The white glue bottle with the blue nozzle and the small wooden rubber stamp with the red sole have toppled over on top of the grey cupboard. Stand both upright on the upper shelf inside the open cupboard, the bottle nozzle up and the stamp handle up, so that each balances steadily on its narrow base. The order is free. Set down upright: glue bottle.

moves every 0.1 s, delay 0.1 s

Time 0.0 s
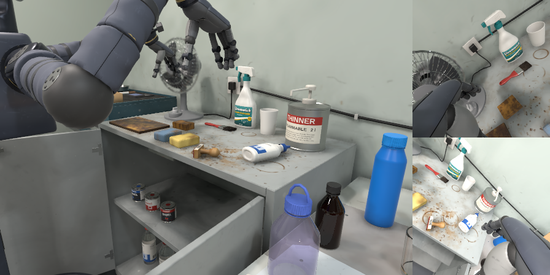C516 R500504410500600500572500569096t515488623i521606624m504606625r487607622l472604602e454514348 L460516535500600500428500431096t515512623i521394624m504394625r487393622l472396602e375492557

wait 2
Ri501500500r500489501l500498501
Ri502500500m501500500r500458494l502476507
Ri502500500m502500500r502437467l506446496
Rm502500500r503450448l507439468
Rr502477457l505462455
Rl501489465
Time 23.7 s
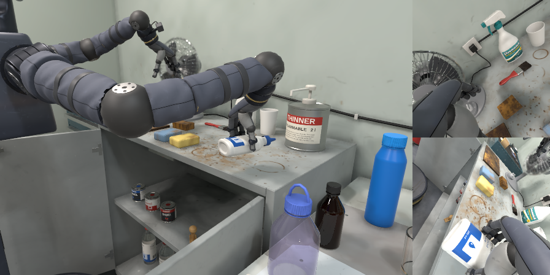C516 R525556423518598505453504588058t515511625i521584625m504584625r488583622l472580610e464513358 L460516535500600500428500431096t515512623i521394624m504394625r487393622l472396602e375492557

R485500486500503497500e482424487
R483503481500505495500e477436491
R479508477500507492500
R477510474500509490500
R474515474499510488500e463475483
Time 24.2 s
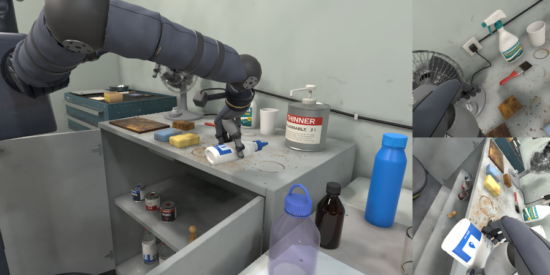C516 R516559413529596503462509592058t515511625i521584625m504584625r488583622l472580610e450480351 L460517535500600500428500431096t515512623i521394624m504394625r487393622l472396602e375492557

R472522476498510486500e463485482 L499499500
R473528481498510484500e469490486
R475531485498510484500
R478533490498509484500
R480535494498508484500
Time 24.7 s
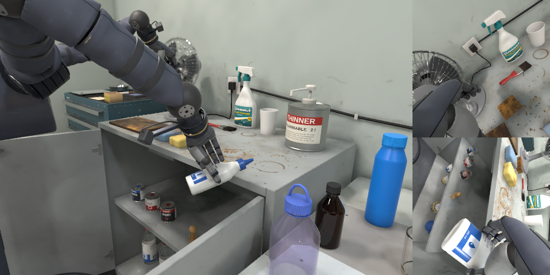C516 R502573402554584492484520597058t515511625i521584625m504584625r488583622l472580610e436474346 L460516535500600500428500431096t515512623i521394624m504394625r487393622l472396602e375492557

R482536500498507483500t498522497e528499517
R485537504498506483500e538515517
R490533505498505485500e534530511
R494526505498504487500e524534504
R496514503499502492500
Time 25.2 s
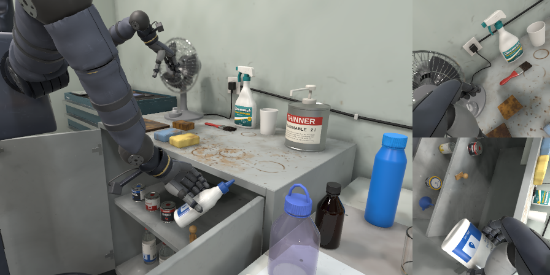C516 R495591402575564482502525597058t515511625i521584625m504584625r488583622l472580610e452484352 L460517536500600500428500431096t515512623i521394624m504394625r487393622l472396602e375492557

hold
hold
hold
hold
hold
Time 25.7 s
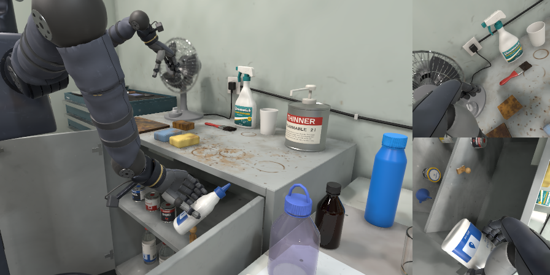C516 R495593403577560481504525597058t515511625i521584625m504584625r488583622l472580610e453486352 L460516535500600500428500431096t515512623i521394624m504394625r487393622l472396602e375492557

R500501501 L500502500
R500506501e500507500 L499507500e500507500
R499514500e500515500 L499515500e500515500
R499521500e501521500 L500522500e500521501
R500523500e502523500 L500523500e500521501
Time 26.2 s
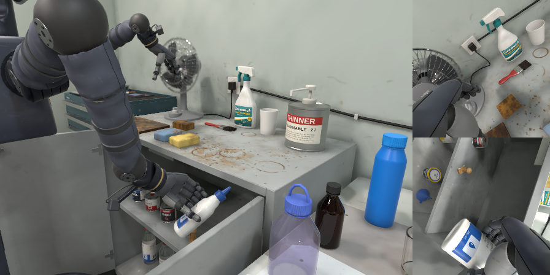C516 R495598403577561481504525597058t515511625i521584625m504584625r488583622l472580610e453492351 L460521535500600500428500431096t515512623i521394624m504394625r487393622l472396602e375498557

R500520500e501520500 L500521500e500520500
R499518500e500518500 L499519500e500519500
R499517500e499518500 L499518500e500519500
R499517500e499518500 L499518501e500519500
R500516500e499516500 L500517500e500518500
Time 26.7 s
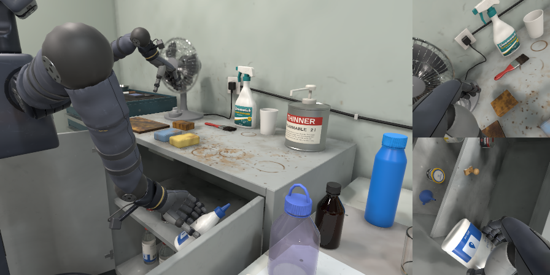C516 R495610403577560481504525597058t515511625i521584625m504584625r488583622l472580610e454503351 L460533535500600500428500431096t515512623i521394624m504394625r487393622l472396602e375509558

R500511500e497511500 L500511500e500514499
L499504500
hold
L499499500
hold
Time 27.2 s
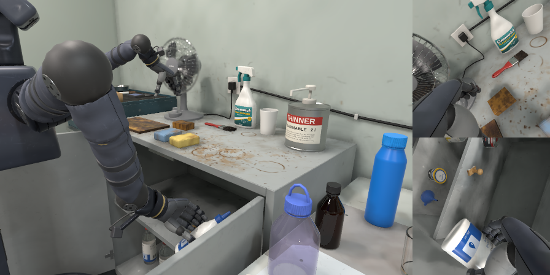C516 R495613403577560481504525597058t515511625i521584625m504584625r488583622l472580610e453506352 L460536535500600500428500431096t515512623i521394624m504394625r487393622l472396602e375512557

hold
R499509505499501496500
R498520510499501491500
R499528516500501487500
R501532521500501484500
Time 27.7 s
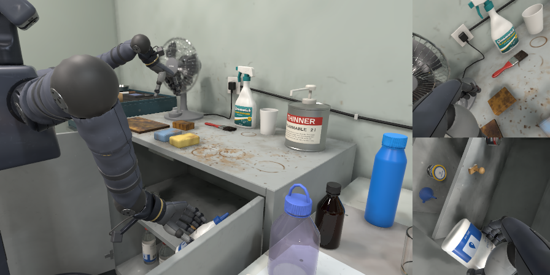C516 R495619405582553480508526596058t515511625i521584625m504584625r488583622l472580610e458520352 L460537535500600500428500431096t515512623i521394624m504394625r487393622l472396602e375512557

R503533526500500483500
R505531529500498482500
R508529530501497482500
R510527531502496483500
R512526532503495484500
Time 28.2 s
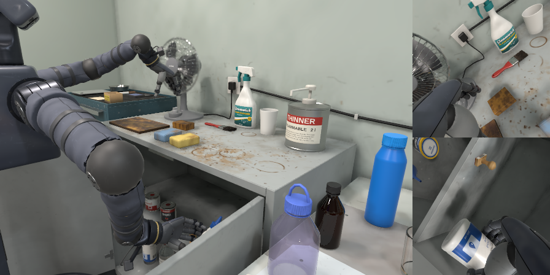C516 R499635420595524482513521597058t515511625i521584625m504584625r488583622l472580610e461555361 L460537535500600500428500431096t515512623i521394624m504394625r487393622l472396602e375512557

R513526534504495485500
R514526535505494485500
R516526536505494485500e493545537
R518527536505494486500e492543544
R519527535505495487500e488541548
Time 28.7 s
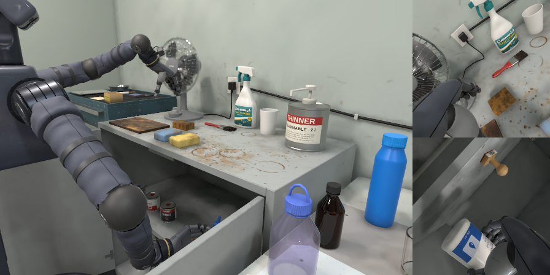C516 R507649440600496493507509599058t515511625i521584625m504584625r488583622l472580610e457581380 L460537535500600500428500431096t515512623i521394624m504394625r487393622l472396602e375512557

R517525529504496491500e487534546
R514522522503498494500e487526541
R511516514
R507512508500500500500t500522497i499488499r501496499
R505506503
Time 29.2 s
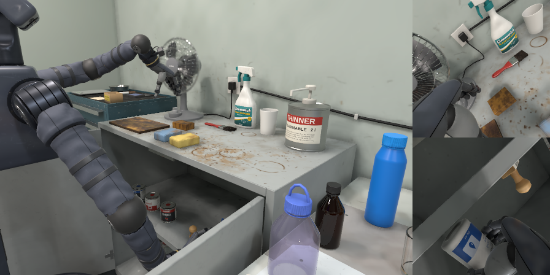C516 R514660453599483498503503600058t515511625i521584625m504584625r488583622l472580610e450594400 L460537535500600500428500431096t515512623i521394624m504394625r487393622l472396602e375512557

hold
hold
hold
hold
R499501500
R499503500
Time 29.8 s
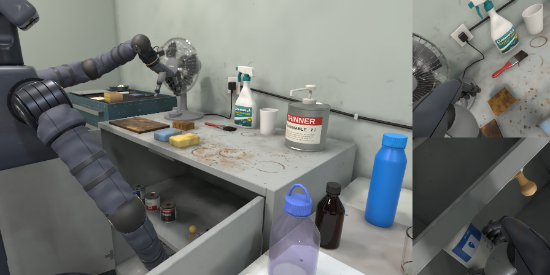C516 R515662454599483498503503600058t516510625i520584625m504584625r488583621l472580610e450595401 L460537535500600500428500431096t515512623i521394624m504394625r487393622l472396602e375512557

R500504500
R500503499
R500503500
R500503500
R500502500
